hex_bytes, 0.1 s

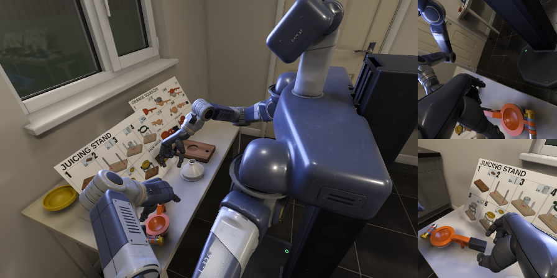R -155 513 584, -5 86 -51, -100 -3 5, 24, tips 14 20 124, 15 74 125, 6 43 74, -10 40 66, -22 39 59. L -159 519 391, -18 95 26, -82 0 -58, 71, tips 15 11 123, 15 -105 124, 6 -43 74, -10 -40 66, -21 -39 60. Base. Camera 671, -2 57 82, 100 3 0

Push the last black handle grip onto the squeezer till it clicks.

done
